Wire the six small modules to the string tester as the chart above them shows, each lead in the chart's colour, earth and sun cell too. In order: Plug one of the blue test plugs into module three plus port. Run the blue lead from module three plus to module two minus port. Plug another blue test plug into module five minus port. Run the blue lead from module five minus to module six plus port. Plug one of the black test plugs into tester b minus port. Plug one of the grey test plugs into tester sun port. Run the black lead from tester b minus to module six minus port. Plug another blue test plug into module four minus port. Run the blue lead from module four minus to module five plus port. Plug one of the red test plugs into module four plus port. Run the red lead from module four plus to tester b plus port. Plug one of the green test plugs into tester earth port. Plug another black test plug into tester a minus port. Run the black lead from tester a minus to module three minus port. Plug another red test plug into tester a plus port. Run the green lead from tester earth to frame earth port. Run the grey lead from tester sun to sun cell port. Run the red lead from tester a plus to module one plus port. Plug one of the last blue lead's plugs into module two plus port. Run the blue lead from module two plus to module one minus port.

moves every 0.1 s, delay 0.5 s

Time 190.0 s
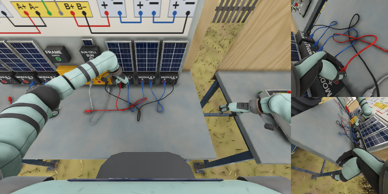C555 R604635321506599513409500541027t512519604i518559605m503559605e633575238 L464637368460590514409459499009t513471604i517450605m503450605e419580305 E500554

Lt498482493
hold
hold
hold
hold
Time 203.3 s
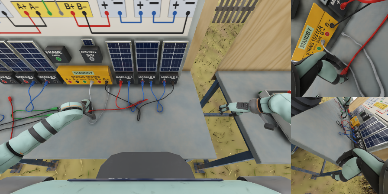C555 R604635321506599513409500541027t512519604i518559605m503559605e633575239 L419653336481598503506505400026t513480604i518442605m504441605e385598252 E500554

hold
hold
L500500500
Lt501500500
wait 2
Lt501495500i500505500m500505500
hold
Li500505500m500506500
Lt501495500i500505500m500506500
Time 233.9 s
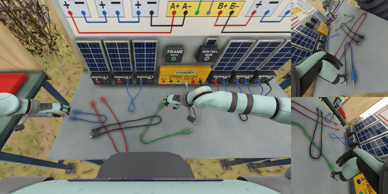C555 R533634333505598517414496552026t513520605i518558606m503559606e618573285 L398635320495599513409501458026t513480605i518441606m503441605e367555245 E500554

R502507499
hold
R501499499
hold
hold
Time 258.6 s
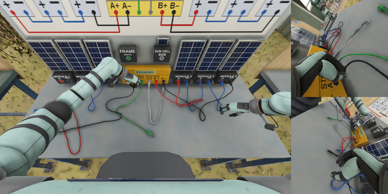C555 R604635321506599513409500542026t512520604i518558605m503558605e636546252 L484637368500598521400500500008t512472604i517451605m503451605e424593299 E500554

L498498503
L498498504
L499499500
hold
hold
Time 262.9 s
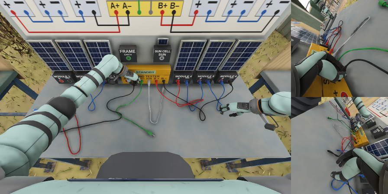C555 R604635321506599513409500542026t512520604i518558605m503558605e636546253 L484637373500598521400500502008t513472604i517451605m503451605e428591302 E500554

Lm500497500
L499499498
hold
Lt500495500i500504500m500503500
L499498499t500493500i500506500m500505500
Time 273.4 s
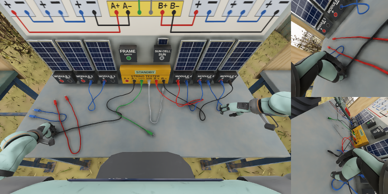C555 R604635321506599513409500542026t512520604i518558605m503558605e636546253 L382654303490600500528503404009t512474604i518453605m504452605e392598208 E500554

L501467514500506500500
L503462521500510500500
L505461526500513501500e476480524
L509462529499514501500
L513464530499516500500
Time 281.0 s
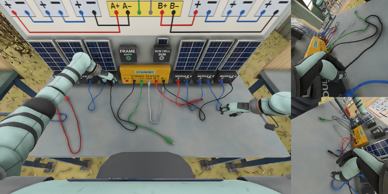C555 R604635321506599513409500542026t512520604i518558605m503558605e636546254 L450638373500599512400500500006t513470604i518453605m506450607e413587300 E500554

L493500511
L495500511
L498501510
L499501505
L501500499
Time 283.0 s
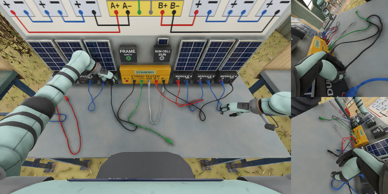C555 R604635321506599513409500542026t512520604i518558605m503558605e636546252 L450635372500599512400500500010t514470603i519448606m505445608e413586299 E500554

L452493488500489499500
L451497492500490499500i500501500
L451499493500490499500
L451502495501490500500
L450505496501491500500
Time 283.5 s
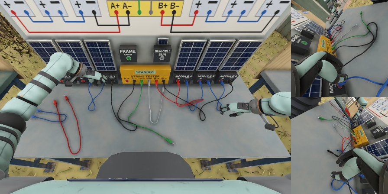C555 R604635321506599513409500542026t512520604i518558605m503558605e636546252 L439626361498599514402501482025t513478604i518441605m504440606e394587285 E500554

L451508497501491500500
L452511499501490501500
L454516500501489501500
L458522500501488500500
L466529500501488500500
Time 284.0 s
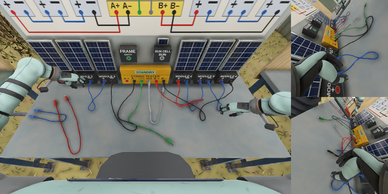C555 R604635321506599513409500542026t512520604i518558605m503558605e636546252 L409625357497599515408503461026t513480604i518442606m504441606e383584272 E500554

L475532500501488501500
L487526500501491501500
L496517500501495501500
L499508499
L500502499500499501500
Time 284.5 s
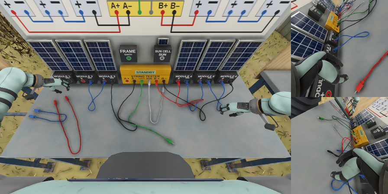C555 R604635321506599513409500542026t512520604i518558605m503558605e636546253 L384635357495599515418504443026t513480604i518442606m504441606e382585269 E500554

hold
hold
hold
hold
L501498499
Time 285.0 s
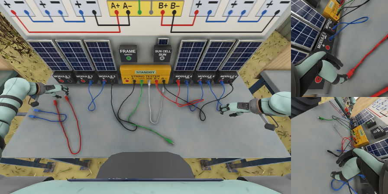C555 R604635321506599513409500542026t512520604i518558605m503558605e636546253 L378646357492598516425504434026t513480604i518442606m504441606e385589270 E500554

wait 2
L500503500499501499500
L500509500498501498500
L500512499498501498500
L500512499499501499500
L500511499
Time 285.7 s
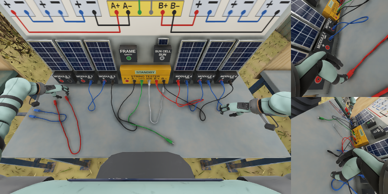C555 R604635321506599513409500542026t512520604i518558605m503558605e636546253 L379646357491598515425504434026t513480604i518442606m504441606e385589269 E500554

L500508499
L500505499
L500503499
hold
hold
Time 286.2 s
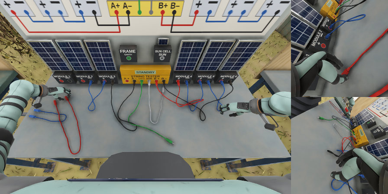C555 R604635321506599513409500542026t512520604i518558605m503558605e636546252 L379652357494599513424504435026t513480604i518442606m504441606e388590274 E500554

Lt500498500i500504499m500504499
Lt500495500i500506499m500506499
Li500505500
Lt500495500i500503500m500505500
Lt500496500i500504500m500504500
Lt500496500i500504500m500504500
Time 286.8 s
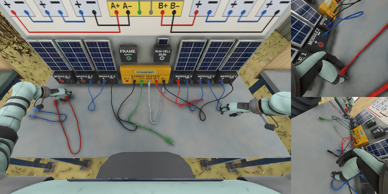C555 R604635321506599513409500542026t512520604i518558605m503558605e636546253 L379654357494599513424504435026t512480604i518442606m504441606e390591276 E500554

Lt500496500i500504500m500504500
Lt501500500m500505500
Lt501493498i500503499m500501499
Lt502486495i499507497m500502498
Lt502479492i499510495m500504497
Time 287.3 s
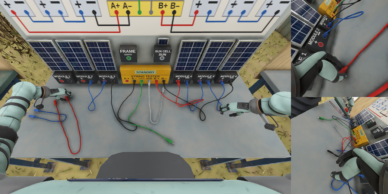C555 R604635321506599513409500542026t512520604i518558605m503558605e636546253 L379654357494599513424504435013t512474604i518449605m504449605e390591276 E500554

Lt502481493
L500498499i500511496m500506498
L500494499
L500487499
L500475496500501499500
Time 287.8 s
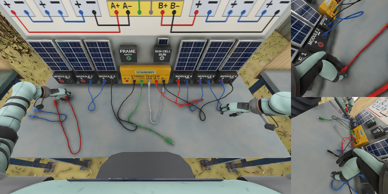C555 R604635321506599513409500542026t512520604i518558605m503558605e636546253 L379654357494599513424504435009t512472604i517451605m504450605e390591275 E500554

L502464493500503499500
L505458490501505499500
L510456488501506498500
L516458488501507498500
L523461489501507498500
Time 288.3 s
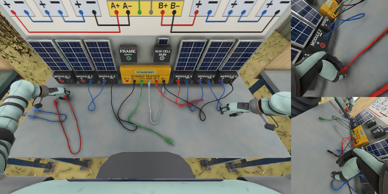C555 R604635321506599513409500542026t512520604i518558605m503558605e636546252 L379651357494599513424504435008t512472604i518451605m503451605e389590274 E500554

L530465490501508498500
L536470492500508498500
L540477494500508497500
L543483495501508497500
L546489497501508498500
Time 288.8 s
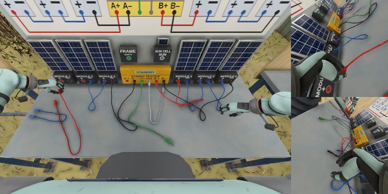C555 R604635321506599513409500542026t512520604i518558605m503558605e636546253 L383630352497599515418506442008t512472604i518451605m503451605e380584264 E500554

L547493498501508498500
L546497500501507497500
L546501501500507497500
L546504502500507498500
L546506503501507498500t502483494m500507497
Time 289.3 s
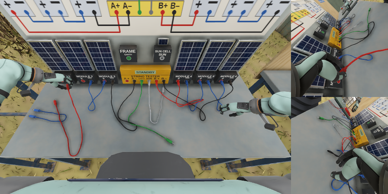C555 R604635321506599513409500542026t512520604i518558605m503558605e636546253 L406616349502599516411509456008t512472604i518451605m503451605e377581262 E500554

L545508505501507498500
L544510506501507498500
L543512507501507498500
L542514508500507498500
L540516510500507498500
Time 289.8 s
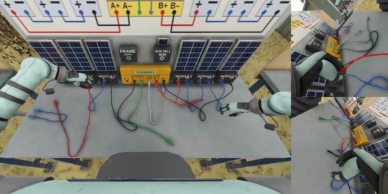C555 R604635321506599513409500542026t512520604i518558605m503558605e636546253 L432617349508598516406513469008t512472604i518451605m503451605e382585269 E500554

L538518513501508498500
L534520516501509497500
L529521518501509497500
L519519519501508498500
L509514518500506498500
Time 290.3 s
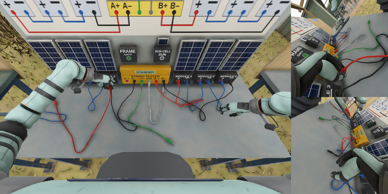C555 R604635321506599513409500542026t512520604i518558605m503558605e636546253 L456624354513598515403516482008t512472604i518451605m503451605e394592280 E500554

L502506513500503499500
L499500508501501500500
L499498504
hold
hold
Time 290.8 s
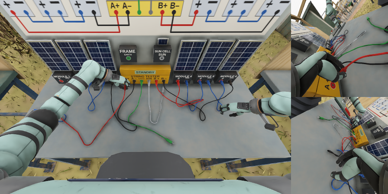C555 R604635321506599513409500542026t512520604i518558605m503558605e636546252 L472636364520597513402521498008t512472604i518451605m503451605e413596292 E500554

hold
hold
hold
L498499499
L497499499
hold
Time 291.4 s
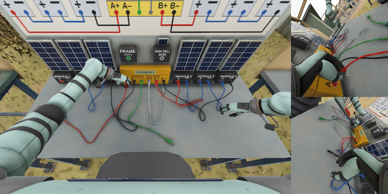C555 R604635321506599513409500542026t512520604i518558605m503558605e636546252 L473637368521597513402521500008t512472604i518451605m503451605e418594296 E500554

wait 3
L500499501
L500499503
L500498504
L499498504
L499498503t501483494i498511496m501507496
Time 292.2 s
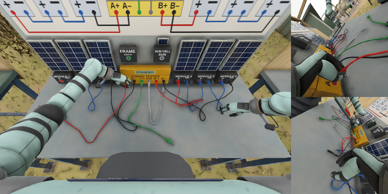C555 R604635321506599513409500542026t512520604i518558605m503558605e636546252 L472637368521597513402521500008t512472604i518451605m503451605e418594296 E500554

L499499502
L499498502
L499498502
L499499502
L499499503
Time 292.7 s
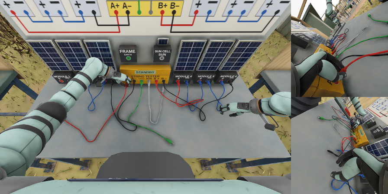C555 R604635321506599513409500542026t512520604i518558605m503558605e636546252 L473637370521597513402521500008t512472604i518451605m503451605e420593298 E500554

L499498504
L499498504
hold
hold
hold
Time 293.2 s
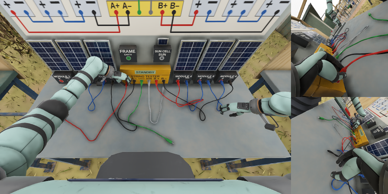C555 R604635321506599513409500542026t512520604i518558605m503558605e636546253 L473637372521597513402521500008t512472604i516451605m504451604e422591299 E500554

L498499501t500490497i500506498m500503499
L498499502t500499500i500501500m500501500
L499498503t500501500i500499500m500499500
L499499502t500501500i500498500m500499500
L499500496t499502500i500498500m500498500
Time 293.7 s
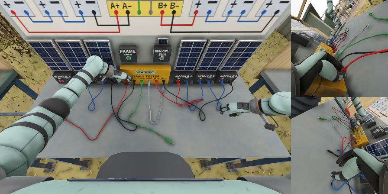C555 R604635321506599513409500542026t512520604i518558605m503558605e636546253 L473637373521597513402521500008t512472604i516451605m504451604e423590301 E500554

L498500490499500500500t499502500i500497500m500497500
L498500491t500502500
Li500498500m500498500
Li500498500m500498500
Li501498500
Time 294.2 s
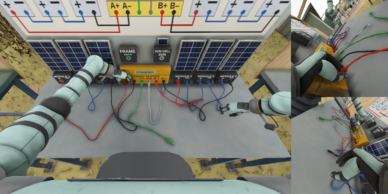C555 R604635321506599513409500542026t512520604i518558605m503558605e636546252 L473637373521597513402521500012t513475605i517449605m504450605e424590301 E500554

Lt500496500i501503500m500502500
Lt500494500i501505500m500504500
L498498499
Lt500495500i500505500m500504500
Lt500498500i500501500m499500500
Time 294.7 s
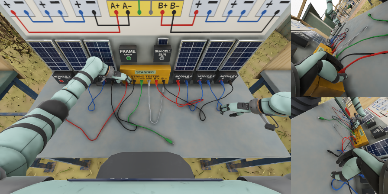C555 R604635321506599513409500542026t512520604i518558605m503558605e636546252 L472638371521597512402521500018t513477605i517446605m504446605e422592299 E500554

Lt502484494i499510496m500505498
Lt504470485i499518491m500510495
L499499499t506462476i499524486m501514492
Lt505464478
L498499501t506464477i498524486m501514493
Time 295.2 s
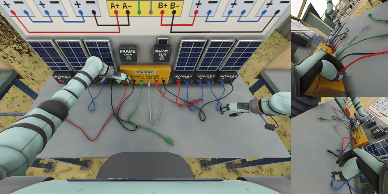C555 R604635321506599513409500542026t512520604i518558605m503558605e636546252 L472637371521597512402521500010t513473605i518450606m504449606e422591299 E500554

L497499504501499500500
L497498506
L497499507
L496499508
L496499509
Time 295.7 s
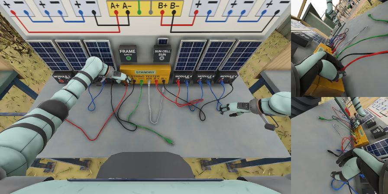C555 R604635321506599513409500542026t512520604i518558605m503558605e636546252 L472638371521597512402521500005t513469604i517452605m504449605e422591299 E500554

L496500509
L495500510
L494500511500499500500
hold
L496500511
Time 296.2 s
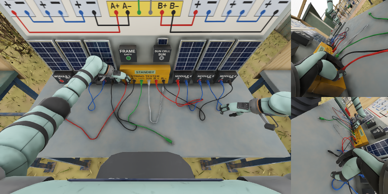C555 R604635321506599513409500542026t512520604i518558605m503558605e636546254 L471638374521597512402521500005t514468603i519451605m505448605e423590302 E500554

L498500510
L499499504
L501499499
L501499499
hold
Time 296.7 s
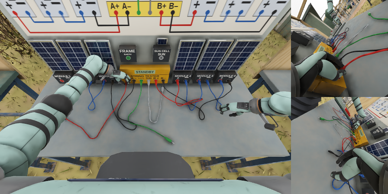C555 R604635322506599514409500542026t512520604i518558605m503558605e635546255 L471638376521597512402521501005t515467603i520450605m506447606e425588305 E500554

hold
hold
L500498500t504473486i498520491m499512495
L500497500t501490497i499507498m499504499
L499496500t501500500i501499500m500499500
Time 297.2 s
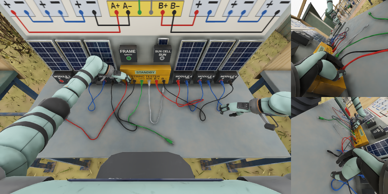C555 R604635321506599513409500542026t512520604i518558605m503558605e636546252 L472638373521597512402521500005t514467603i519450605m505447606e424590301 E500554

L499495500t501500499i501498500m501498500
L498492498t500501499i500498500m501498500
L497488494500501500500t500501499i500498500m501498500
L497484485500508501500t500506500i500495500m500495500
L499481477500517501500t499509501i500494500m499495500
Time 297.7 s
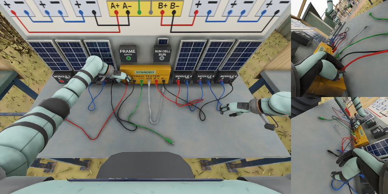C555 R604635321506599513409500542026t512520604i518558605m503558605e636546253 L472637373520597512402521500007t513469604i518450605m505447606e423590301 E500554

L503483470500523501500t499508501i499495500m498497499
L506487466499526502500m498500499
L509490462499528502500
L512492459500528502500
L515493457500528502500t500501500
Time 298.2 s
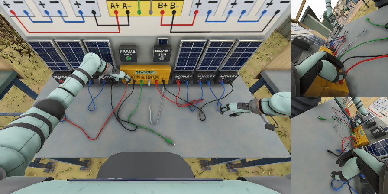C555 R604635321506599513409500542026t512520604i518558605m503558605e636546252 L471632368520597511402519508016t514473603i519445605m506442606e419590299 E500554

L516494455500528502500
L517496454500528502500
L518497453500528502500
L519497454501528501500
L519498455501528501500
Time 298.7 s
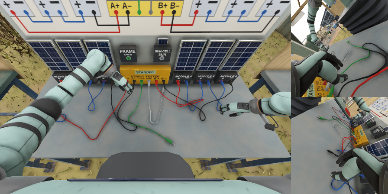C555 R604635321506599513409500542026t512520604i518558605m503558605e636546252 L476626348519598501417515554025t513479604i518442605m503441605e417589299 E500554

L519499456501528501500
L519500458501528501500
L518500460501528501500
L516500464501528501500
L514500469502527500500
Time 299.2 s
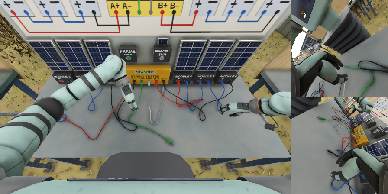C555 R604635321506599513409500542026t512520604i518558605m503558605e636546252 L487625324514599495455511589025t513480604i518442605m503441605e419589300 E500554

L512500473502527500500
L509499478502527500500
L507499483502526500500e524483511
L504500490501522500500e519481511
L501499495501516500500e513487507
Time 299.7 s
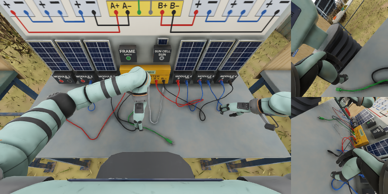C555 R604635321506599513409500542026t512520604i518558605m503558605e636546252 L496625302508599492507507599025t513480604i518442605m503441605e429588304 E500554

L499498498500508499500e507494503
L499498499
L499499499500500500500
hold
B500499500
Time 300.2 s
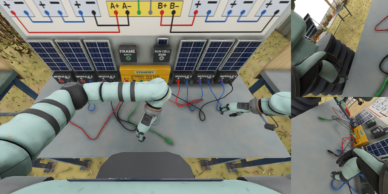C555 R604635321506599513409500542026t512520604i518558605m503558605e636546253 L501626294504600493552504586025t513480604i518442605m503441605e441581309 E500554

B500491500
B500477500
B500463499
B501454499
B501451499
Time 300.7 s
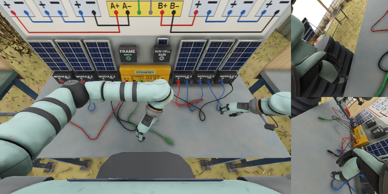C555 R604635321506599513409500542026t512520604i518558605m503558605e636546252 L501626293504600493555504583025t513480604i518442605m503441605e443579310 E500554

B500455499
B500465499
B501480500
hold
hold
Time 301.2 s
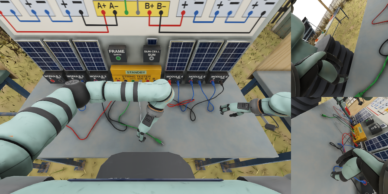C555 R605635321506599513409500542026t512520604i518558605m503558605e634546253 L502626294505600493555504583025t513480604i518442605m503441605e442579310 E500554

hold
hold
hold
hold
hold
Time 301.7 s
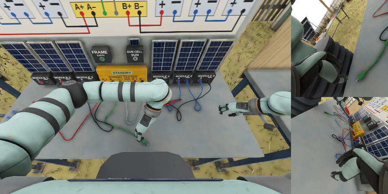C555 R602636321506599513409500542026t512520604i518558605m503558605e634546253 L499626293504600493555504583025t513480604i518442605m503441605e439580310 E500554

hold
hold
hold
L498510499
L498523499
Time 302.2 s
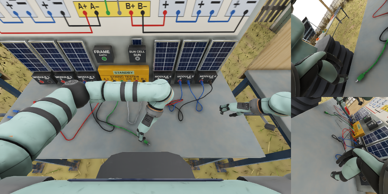C555 R604636321506599513409500542026t512520604i518558605m503558605e635546252 L501626293504600493555504583025t513480604i518442605m503441605e443579310 E500554

L497532499
L495536499
L494529499
L496518499e500509494
L498508499e501501499
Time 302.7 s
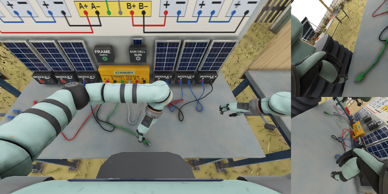C555 R604635321506599513409500542026t512520604i518558605m503558605e636546252 L501630294505600492555504583025t513480604i518442605m503441605e443581309 E500554

L499501499
hold
hold
hold
hold
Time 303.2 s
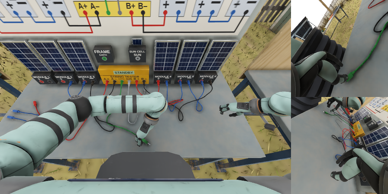C555 R604635321506599513409500542026t512520604i518558605m503558605e636546253 L499645293504600492555504583025t513480604i518442605m503441605e442591303 E500554

L499505499499501498500
L500511500499501497500
L500513500499501497500
L500513499
L499512499500500499500
L499509499
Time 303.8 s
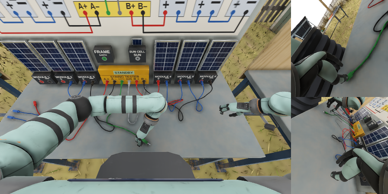C555 R604636321506599513409500542026t512520604i518558605m503558605e636546253 L499645293504600493555504583025t513480604i518442605m503441605e442591303 E500554

L499506499
L499503499
hold
hold
Lt500499500i500503500m500502500
